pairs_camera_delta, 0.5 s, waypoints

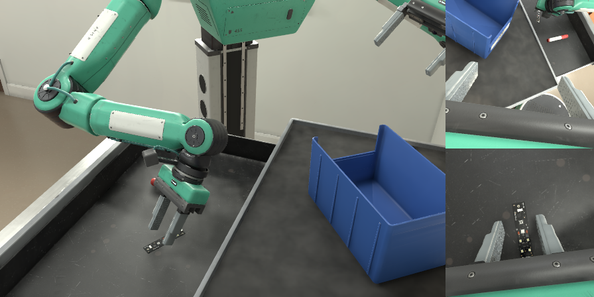R -120 164 886, -41 89 19, -61 -43 67, 44. L 350 -183 860, -66 75 8, -60 -58 55, 110. Camera 657, -1 -83 -56

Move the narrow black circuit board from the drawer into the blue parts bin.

R: position x=+2 y=+6 z=+8 rotation rx=-0.4 ry=-0.7 rz=+0.1 | L: position x=+0 y=+0 z=+0 rotation rx=-0.1 ry=+0.0 rz=+0.0
